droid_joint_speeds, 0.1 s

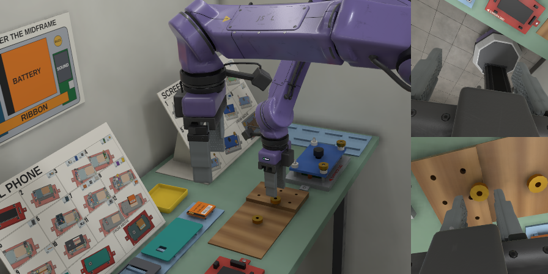R joints 125 15 19 107 -43 -35 -104, 465 -193 63, 1 0 -100, 35 94 0, 38. L joints 152 36 33 89 -13 -102 57, 518 277 394, 0 0 -100, 0 -100 0, 94. Torso joints 796. Base. Camera 328 1031 803, 22 -88 -43, -97 -21 -7

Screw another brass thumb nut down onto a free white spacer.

[-0.15, -0.05, -0.04, -0.07, -0.09, 0.14, 0.00, 0.60, 0.00, 0.00, 0.00, 0.00, 0.00, 0.00, 0.00, 0.00, -0.001, 0.000, 0.000, 0.00]
